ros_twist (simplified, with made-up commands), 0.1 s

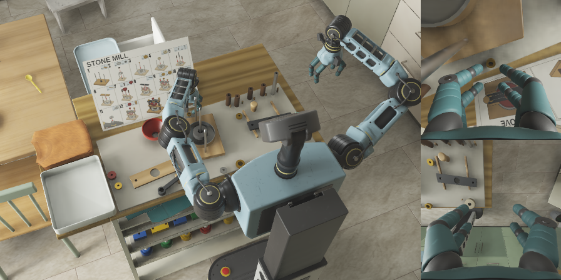R 406 -357 299, 0 0 -100, 1 -100 0, 72, tips 19 -44 131, 19 44 131, -19 44 131, -19 -44 131. L 635 94 41, 11 -5 -99, 45 89 0, 26, tips 18 22 131, 19 -21 131, -19 -22 131, -19 21 131. Base. Camera -529 487 1649, 51 -21 -83, -38 -92 1

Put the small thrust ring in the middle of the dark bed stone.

right_twist: {linear: {x: 0.000, y: 0.000, z: 0.000}, angular: {x: 0.00, y: 0.00, z: 0.00}}
right_gripper: {position: 0.073}
right_thumb: {thumb_x: 0.000, thumb_y: 0.000, thumb_z: 0.000}
right_index: {index_x: 0.000, index_y: 0.000, index_z: 0.000}
right_middle: {middle_x: 0.000, middle_y: 0.000, middle_z: 0.000}
right_ring: {ring_x: 0.000, ring_y: 0.000, ring_z: 0.000}
left_twist: {linear: {x: -0.004, y: 0.000, z: -0.031}, angular: {x: 0.00, y: 0.00, z: 0.00}}
left_gripper: {position: 0.027}
left_thumb: {thumb_x: 0.000, thumb_y: 0.000, thumb_z: 0.000}
left_index: {index_x: 0.000, index_y: 0.000, index_z: 0.000}
left_middle: {middle_x: 0.000, middle_y: 0.000, middle_z: 0.000}
left_ring: {ring_x: 0.000, ring_y: 0.000, ring_z: 0.000}
cmd_vel: {linear: {x: 0.000, y: 0.000}, angular: {z: 0.00}}
